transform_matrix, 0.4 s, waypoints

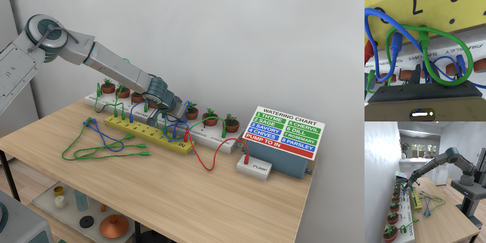R 782 -107 59, 65 -10 -76, 16 99 1, 23. Base. Camera -76 -588 625, 75 42 -51, 51 -86 4
matrix: -0.744 0.162 0.648 0.782 0.129 0.987 -0.099 -0.107 -0.656 0.010 -0.755 0.059; gripper: 0.023
base: 0.000 0.000 0.000

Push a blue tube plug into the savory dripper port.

matrix: -0.740 0.161 0.653 0.771 0.130 0.987 -0.095 -0.105 -0.660 0.015 -0.751 0.070; gripper: 0.022
base: 0.000 0.000 0.001
